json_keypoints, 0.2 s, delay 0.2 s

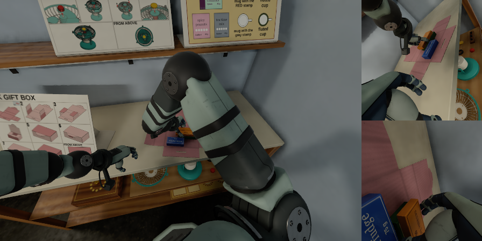R 479 -299 820, -27 -40 -88, 81 -58 1, 54, tips 13 6 105, 20 72 105, 5 72 106, -9 35 51. L 442 -16 846, 2 -6 -100, -47 88 -7, 49, tips 13 -9 104, 20 -70 105, 5 -70 105, -9 -34 55. Base. Head -34 46. Camera 121 -45 1346, 58 -39 -72, -56 -83 0
{"right": {"points": [511.9, -251.0, 925.4, 449.2, -277.5, 819.9, 509.1, -320.1, 820.6], "thumb": [13.2, 5.8, 104.6], "index": [19.6, 71.7, 105.2], "middle": [5.2, 72.3, 105.5], "ring": [-8.8, 34.8, 51.4]}, "left": {"points": [439.6, -8.3, 966.1, 426.3, 14.5, 844.2, 458.3, -45.9, 848.6], "thumb": [12.5, -8.7, 104.5], "index": [19.7, -69.9, 105.4], "middle": [5.4, -69.7, 105.0], "ring": [-8.6, -33.8, 55.3]}, "base": [0.0, 0.0, 0.000], "head": [-0.592, 0.799]}

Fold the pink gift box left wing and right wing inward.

{"right": {"points": [512.3, -250.4, 934.4, 449.5, -276.9, 829.0, 509.5, -319.5, 829.7], "thumb": [12.4, 6.2, 104.6], "index": [19.6, 72.3, 105.2], "middle": [5.2, 72.9, 105.6], "ring": [-8.8, 33.8, 55.4]}, "left": {"points": [439.8, -8.1, 966.1, 426.1, 14.9, 844.1, 458.6, -46.1, 848.7], "thumb": [12.6, -8.0, 104.7], "index": [19.7, -70.2, 105.4], "ring": [-8.6, -33.6, 55.5]}, "base": [0.0, -0.2, 0.000]}
